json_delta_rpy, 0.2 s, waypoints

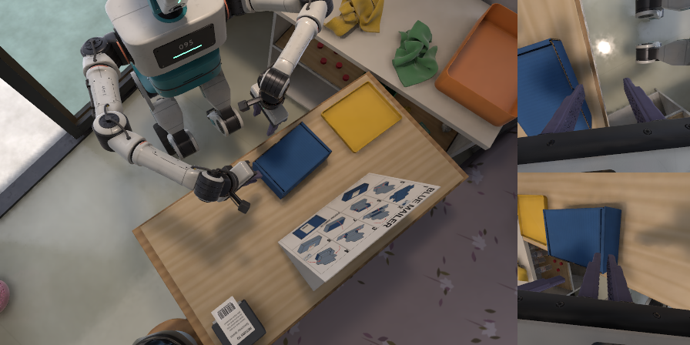R 596 -14 146, -6 57 -82, 4 -82 -58, 12. L 449 108 146, -8 0 -100, -100 -4 8, 70. Base. Camera 827 -196 1113, -23 20 -95, 52 85 5

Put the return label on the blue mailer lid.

{"right": {"position": {"x": 27.7, "y": -32.3, "z": 1.0}, "rotation": {"roll": -9.9, "pitch": -9.8, "yaw": 7.9}, "grip": 0.22}, "left": {"position": {"x": 38.6, "y": 28.6, "z": 1.0}, "rotation": {"roll": -1.3, "pitch": -2.1, "yaw": -17.0}, "grip": 0.27}, "base": {"forward": 0.1, "left": 0.1, "turn_left": 0.0}}
